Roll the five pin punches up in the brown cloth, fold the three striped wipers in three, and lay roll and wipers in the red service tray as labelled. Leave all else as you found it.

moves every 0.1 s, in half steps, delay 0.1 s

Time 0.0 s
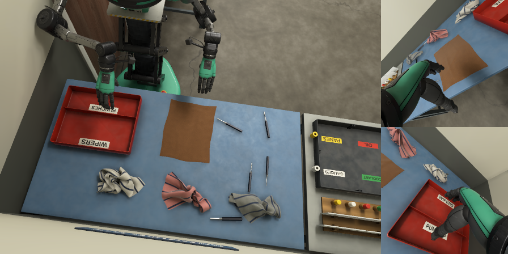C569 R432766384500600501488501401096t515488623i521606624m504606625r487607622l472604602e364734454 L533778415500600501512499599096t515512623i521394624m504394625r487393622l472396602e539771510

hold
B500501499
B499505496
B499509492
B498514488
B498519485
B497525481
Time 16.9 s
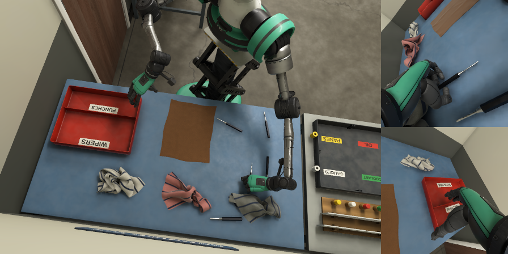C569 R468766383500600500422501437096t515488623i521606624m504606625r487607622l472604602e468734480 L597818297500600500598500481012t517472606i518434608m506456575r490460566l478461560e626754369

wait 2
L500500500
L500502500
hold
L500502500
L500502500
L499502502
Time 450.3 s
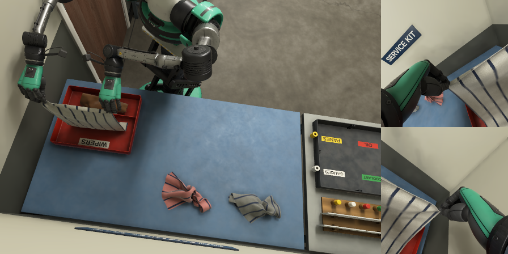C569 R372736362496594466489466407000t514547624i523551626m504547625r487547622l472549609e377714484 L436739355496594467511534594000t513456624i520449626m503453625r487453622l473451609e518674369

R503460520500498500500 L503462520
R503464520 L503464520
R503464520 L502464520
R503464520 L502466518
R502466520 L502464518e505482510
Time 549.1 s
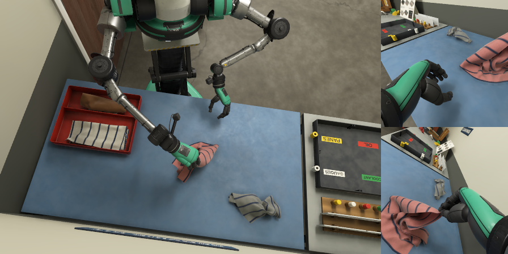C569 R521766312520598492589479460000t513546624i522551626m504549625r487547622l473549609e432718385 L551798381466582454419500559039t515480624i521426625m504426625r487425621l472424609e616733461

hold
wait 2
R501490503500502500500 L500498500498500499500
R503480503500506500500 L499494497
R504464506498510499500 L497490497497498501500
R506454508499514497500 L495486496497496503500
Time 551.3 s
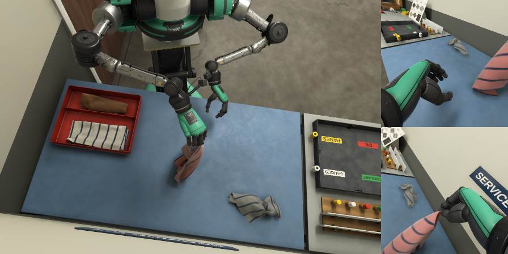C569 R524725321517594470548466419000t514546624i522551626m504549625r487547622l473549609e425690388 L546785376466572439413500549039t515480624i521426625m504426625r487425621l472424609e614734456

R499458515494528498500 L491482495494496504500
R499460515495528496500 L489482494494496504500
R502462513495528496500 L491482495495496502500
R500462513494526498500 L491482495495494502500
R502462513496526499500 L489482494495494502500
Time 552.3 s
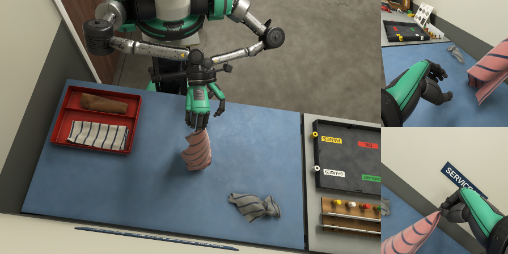C569 R524705327502590456504456410000t514546624i522552626m504549625r487547622l473549609e437678392 L542776372469564430409501541039t515480624i521426625m504426625r487426621l472424609e610737450

R500468513496528501500 L490478492494496504500
R500472513495526502500 L489480494494496504500
R502468511495526502500 L489478494493496502500i500501500r500501500
R502472511496526501500 L489478494493494502500m500501500
R500474511496526501500 L491480495e487516493
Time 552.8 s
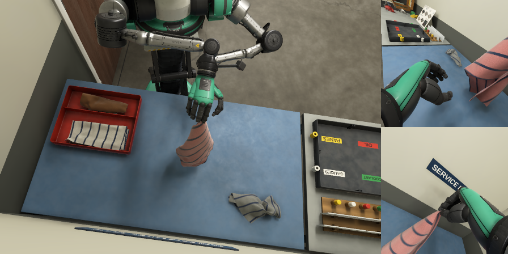C569 R523697330490588454483452414000t514546624i523552626m504549625r487547622l473549609e448673395 L539770370470559425407501537037t515479624i521428625m504427625r487427621l472425609e608738446

R501480509496520501500 L493484495497496501500e490518499
R501486504497512501500 L496490499497498501500i500499500e491516501
R499494502498506499500 L496496499e496508501
Le497504501
hold
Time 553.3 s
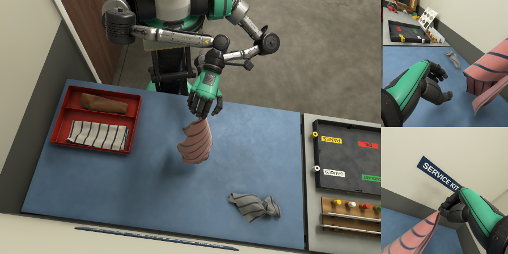C569 R523693332484587453472450418000t514546624i523552626m504549625r487547622l473549609e455671397 L538767369471557423406500535037t515479624i521427625m504428625r487427621l472425609e606742445

L500500500
hold
hold
hold
hold
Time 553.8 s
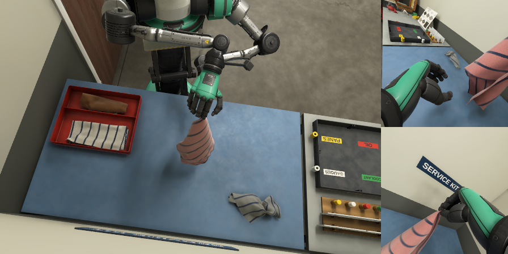C569 R523693331484587453472450418000t514546624i523552626m504549625r487547622l473549609e455671397 L538767369471557423406500535037t515479624i521427625m504428625r487427621l472425609e605742446

hold
hold
hold
hold
hold
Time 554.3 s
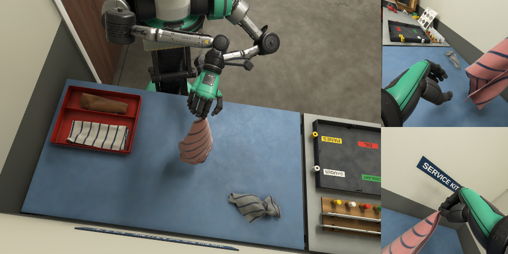C569 R523693331484587453472450418000t514546624i523552626m504549625r487547622l473549609e455671397 L538767369471557423406500535037t515479624i521427625m504428625r487427621l472425609e605742446

hold
hold
hold
hold
hold
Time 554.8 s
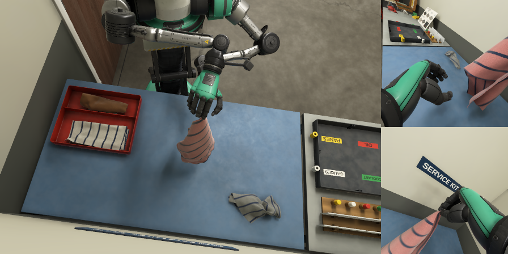C569 R523693331484587453472450418000t514546624i523552626m504549625r487547622l473549609e455671397 L538767369471557423406500535037t515479624i521427625m504428625r487427621l472425609e605742446

hold
hold
hold
hold
hold
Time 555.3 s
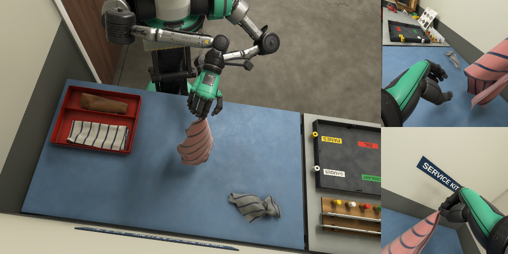C569 R523693331484587453472450418000t514546624i523552626m504549625r487547622l473549609e455671397 L538767369471557423406500535037t515479624i521427625m504428625r487427621l472425609e605742446

hold
hold
hold
hold
hold
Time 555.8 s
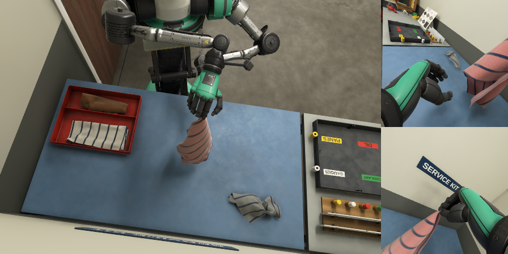C569 R523693331484587453472450418000t514546624i523552626m504549625r487547622l473549609e455671397 L538767369471557423406500535037t515479624i521427625m504428625r487427621l472425609e605742446

hold
hold
hold
hold
hold
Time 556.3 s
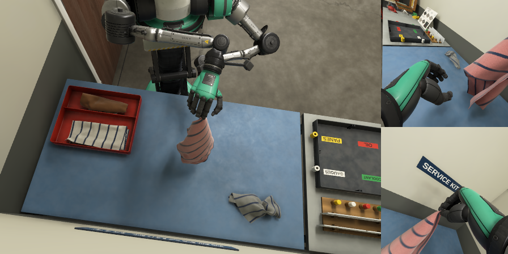C569 R523693331484587453472450418000t514546624i523552626m504549625r487547622l473549609e455671397 L538767369471557423406500535037t515479624i521427625m504428625r487427621l472425609e605742446

hold
hold
hold
hold
hold
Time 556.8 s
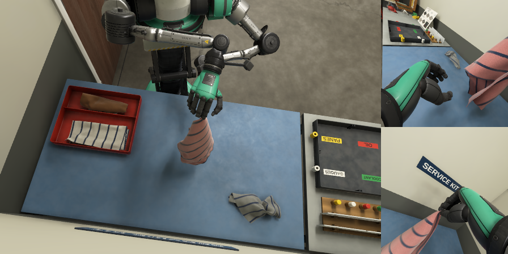C569 R523693331484587453472450418000t514546624i523552626m504549625r487547622l473549609e455671397 L538767369471557423406500535037t515479624i521427625m504428625r487427621l472425609e605742446

hold
hold
hold
hold
hold
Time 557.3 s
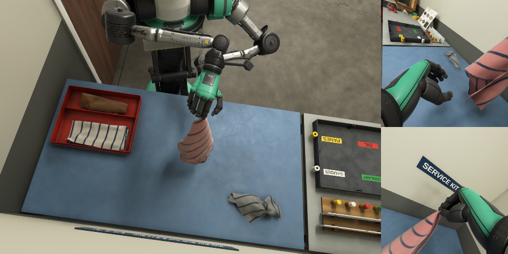C569 R523693331484587453472450418000t514546624i523552626m504549625r487547622l473549609e455671397 L538767369471557423406500535037t515479624i521427625m504428625r487427621l472425609e605742446

hold
hold
hold
hold
hold
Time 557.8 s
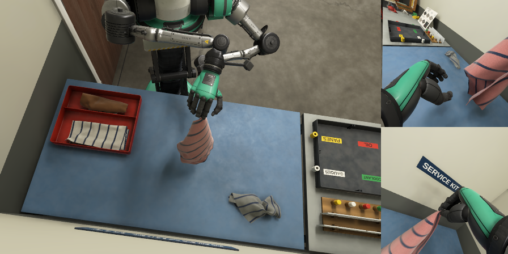C569 R523693331484587453472450418000t514546624i523552626m504549625r487547622l473549609e455671397 L538767369471557423406500535037t515479624i521427625m504428625r487427621l472425609e605742446

hold
hold
hold
hold
hold
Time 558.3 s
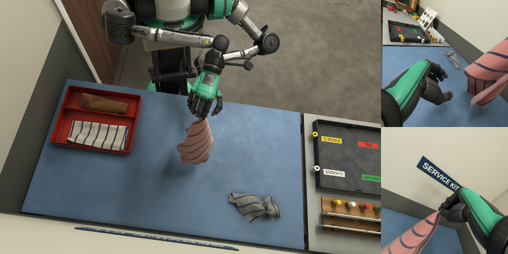C569 R523693331484587453472450418000t514546624i523552626m504549625r487547622l473549609e455671397 L538767369471557423406500535037t515479624i521427625m504428625r487427621l472425609e605742446

hold
hold
hold
hold
hold
hold
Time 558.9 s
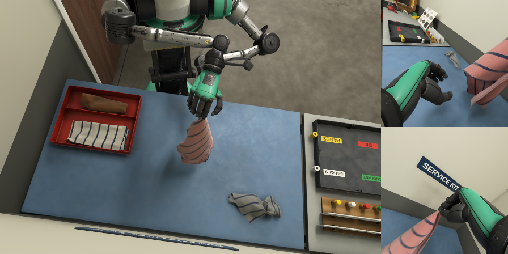C569 R523693331484587453472450418000t514546624i523552626m504549625r487547622l473549609e455671397 L538767369471557423406500535037t515479624i521427625m504428625r487427621l472425609e605742446

hold
hold
hold
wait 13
R500494500 L498496499499500496500
R499488502 L497492497499498491500m500499500
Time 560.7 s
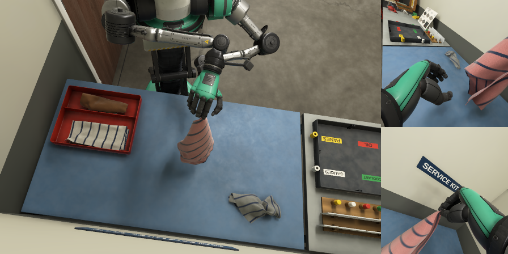C569 R523693331484587453472450418000t514546624i523552626m504549625r487547622l473549609e455671397 L538767369471557423406500535037t515479624i521427625m504428625r487427621l472425609e605742446

R499480502497500501500 L496488494496498482500
R497474503495500502500 L494482494494498475500r500499500
R497468503495500502500 L492480493493500470500
R497466503496500501500 L493480491494498468500i500499500l500499500
R499468504496500501500 L493480489494498468500
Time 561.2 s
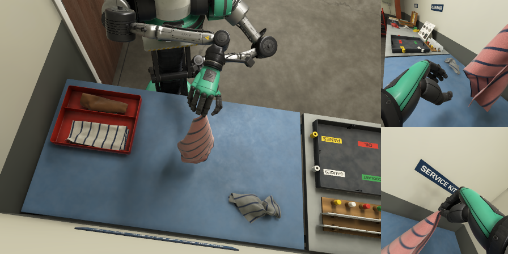C569 R523687332483585450473447419000t514546624i523552626m504549625r487547622l473549609e455669399 L537764367484559421408521534038t515479624i521427625m504427625r487426621l472425609e601742439

R499470504495500502500 L491480490494498468500t500501500m500499500e478488465
R499470502495500502500 L491480490494498468500
R497470501495500502500 L492480493494498468500r500499500
R497474503496500501500e500486511 L492484493494498468500e481500481
R499476504496500501500 L492484493492500468500t500501500i500499500e482508490
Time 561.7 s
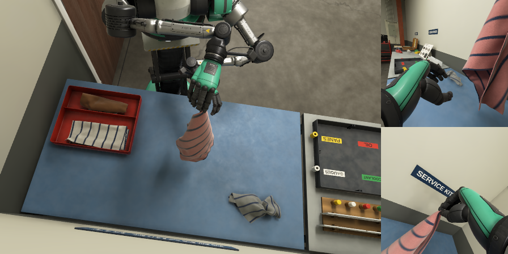C569 R522680332482583447474444421000t514546624i523552626m504549625r487547622l473549609e456667400 L536759365500557418416545531039t515480624i521426625m504426625r487426621l472424609e596740432

R499476504495500502500 L492486493489500471500e485516495
R499480502495500502500 L494486494486500472500m500499500l501499500e487518500
R499482502496500501500 L494488494483500477500e489520502
R497480501 L493488495478500479500r500499500l500499500e491520507
R497480501497500501500 L495490496475502481500e492522510
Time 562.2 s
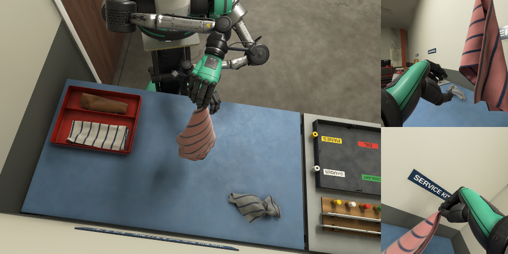C569 R522674332481580444475441424000t514546624i522552626m504549625r487547622l473549609e456664403 L534755362514547413431568525041t515481624i521425626m504425625r487425621l473423609e592743431

R497480501 L493490495474502478500t500501500e494522511
R499482502497500501500 L496490494474502478500e494522511
R499482502 L496490494473502480500e494520511
R499482502497500501500 L496490494473502480500e494520511
R499482502497500501500 L493490495475502481500i500499500m500499500l500499500e494520511
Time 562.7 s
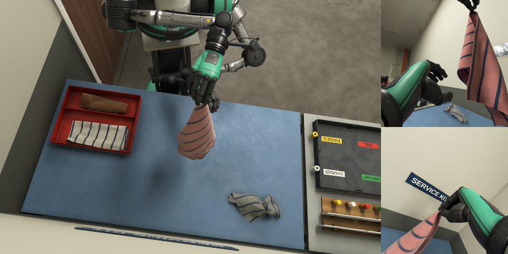C569 R522670333480579442475439425000t514546624i522552626m504549625r487547622l473549609e457663404 L533751361519523405446584509042t515482624i521425626m504425625r487424621l472423609e591749433

R499482502 L495490496475500481500e493518513
R499484502496500499500 L496490494475500481500t500501500r500499500e493518513
R497484501496500501500 L496492494473502480500e494516511
R497486501 L496492494473502480500i500499500e494516511
R497486501497500501500 L496492494476502479500e495514509
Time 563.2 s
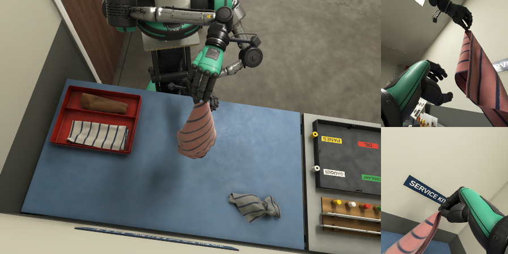C569 R522665333480578440475437426000t514546624i522552626m504549625r487547622l473549609e457662405 L532748359520497402462592489043t515482624i521424626m504424625r487424621l472422609e589754436

R499486502 L496492494476502479500l500499500e495512507
R499488502497500501500 L496494494475502481500e494506500
R499486502 L496490492473502480500m500499500r500499500
R499488502497500501500 L496490494473502480500
R499490502 L498492495476502479500t500501500e494498492
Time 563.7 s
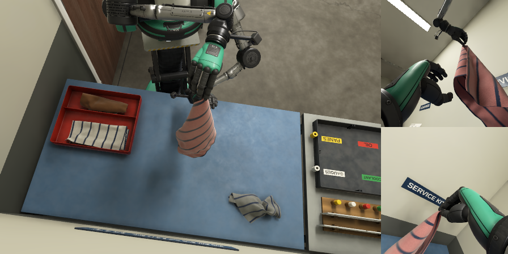C569 R521662333479576439476436427000t514546624i522552626m504549625r487547622l473549609e457661406 L531745358516471405479593469044t515482624i521424626m504424625r487423621l472421610e587756436

R499492502497500501500 L498494495476502479500
R499492502 L498494495476500479500i500499500l500499500
R500494500496500501500 L496494494475500481500
R500496500 L498494495476502483500e489498490
R500498500 L499496497483502488500
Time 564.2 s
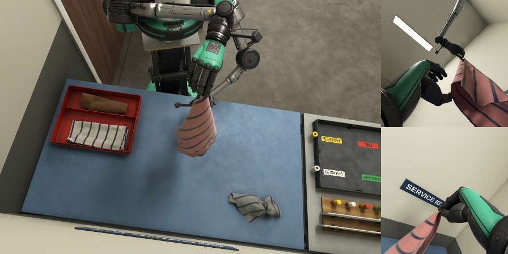C569 R521660333479575437476434429000t514546624i522552626m504549625r487547622l473549609e457660407 L529742357507449414496586449045t515483624i521423626m504423625r487423621l472420610e585754433

L499496497491500490500e496506501
R499498502 L498498499496500494500
R499498502
hold
hold
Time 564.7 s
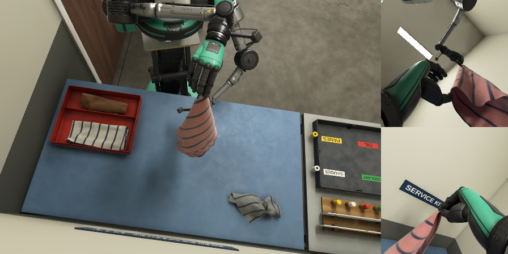C569 R521660333479574437476433429000t514546624i522552626m504549625r487547622l473549609e457660407 L529742356502441419502581441045t515483624i521423626m504423625r487423621l472420610e584755433

hold
hold
hold
hold
hold
hold
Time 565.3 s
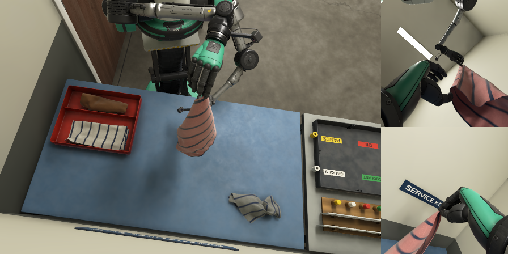C569 R521660333479574437476433429000t514546624i522552626m504549625r487547622l473549609e457660407 L529742356502441419502581441045t515483624i521423626m504423625r487423621l472420610e584755433

hold
hold
hold
hold
hold
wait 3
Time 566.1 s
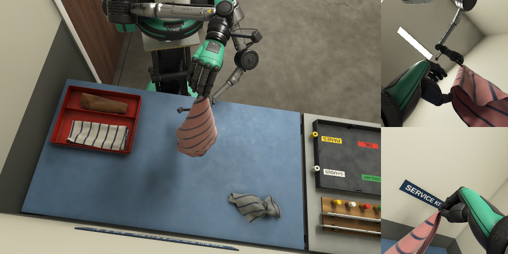C569 R521660333479574437476433429000t514546624i522552626m504549625r487547622l473549609e457660407 L529742356502441419502581441045t515483624i521423626m504423625r487423621l472420610e584755433

hold
hold
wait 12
L499498497
L498496493
L498492489499498502500
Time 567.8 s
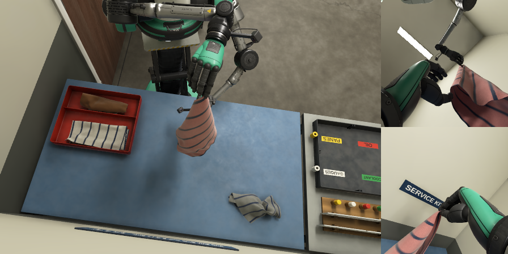C569 R521660333479574437476433429000t514546624i522552626m504549625r487547622l473549609e457660407 L529741356502441419502581441045t515483624i521423626m504423625r487423621l472420610e584755433

L496490486499496502500
L495488483500496500500
L496488482501496498500
L495486483500496500500
L497486484500496500500
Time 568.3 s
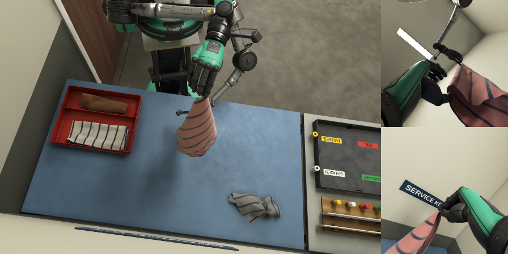C569 R521660333479574437476433429000t514546624i522552626m504549625r487547622l473549609e457660407 L528739352505441419503581441045t515483624i521423626m504423625r487423621l472420610e582755431

L497484484500496500500
L497484484500496500500
L496484486500496500500
L496484486
L498482487
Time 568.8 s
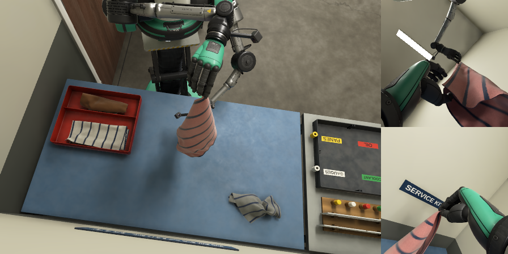C569 R521660333479574437476433429000t514546624i522552626m504549625r487547622l473549609e457660407 L527735348508441420505581441045t515483624i521423626m504423625r487423621l472420610e580754428

L499482485
L498482487
L498480489
L499480491
L498480493
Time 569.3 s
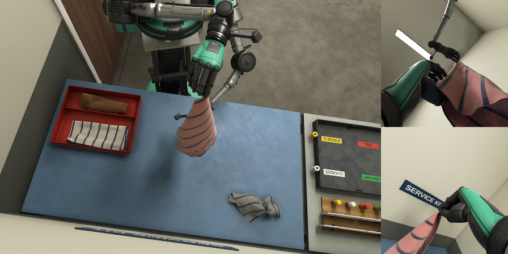C569 R521660333479574437476433429000t514546624i522552626m504549625r487547622l473549609e457660407 L527730344508441420506581441045t515483624i521423626m504423625r487423621l472420610e579751426

L499480497
L500478500
L499478502
L499478504
L501478504
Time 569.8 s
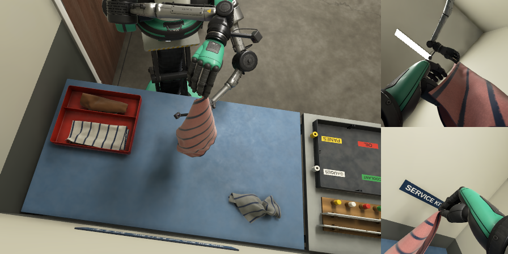C569 R521660333479574437476433429000t514546624i522552626m504549625r487547622l473549609e457660407 L527725343508441420506581441045t515483624i521423626m504423625r487423621l472420610e580750426

L501478504
L501484504
L499490504
L499494502
hold
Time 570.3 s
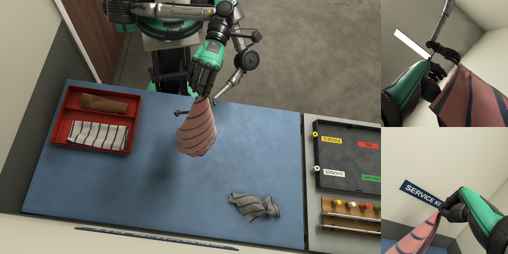C569 R521660333479574437476433429000t514546624i522552626m504549625r487547622l473549609e457660407 L527721344508441420506581441045t515483624i521423626m504423625r487423621l472420610e582749426

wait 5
L500502500t501498500i500501500m500501500r501503500l500503500
Lt501494500i500503500m500502500r501506500l500506500
L500504500t500498500r500501500l500501500
Lt500498500r500504500l500504500
L498502499t500492498i500505499m500503499r500504500l501505500
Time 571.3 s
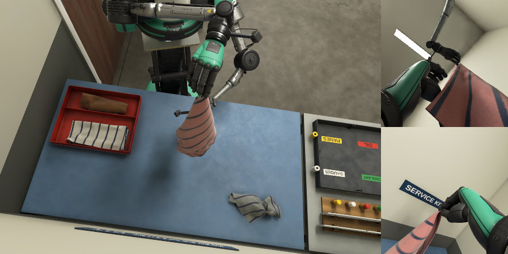C569 R521660333479574437476433429000t514546624i522552626m504549625r487547622l473549609e457660407 L527722344508441420506581441040t515480624i521425626m504425625r488427621l472424610e582749426

L499502497t500496500i500505500m500505500l501504500
L501504498t500497500i500505500m500505500r500503500l500503500
Lt500499501i500504500m500504500r500503500l500503500
L500502500t500497500i500504500m500505500
L500502500t500498500i500501500m500501500r500504500l500505500
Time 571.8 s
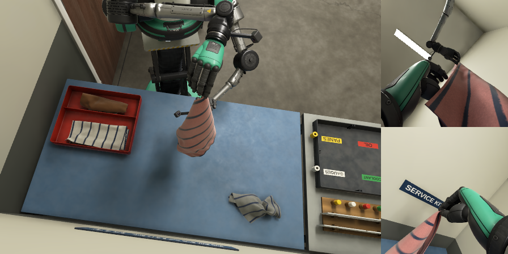C569 R521660333479574437476433429000t514546624i522552626m504549625r487547622l473549609e457660407 L527723344508441420506581441029t515475624i521432625m504430625r488432621l472430610e582749426

L498504499t500492498i500505499m500502499r500505500l500505500
L499504497t500497500i500504500m500504500r500503500
Lt500498500r500503500
L501502498t500499501i500503500m500504500r500504500l500503500
L500502500500498500500t500498501i500504500m500505500
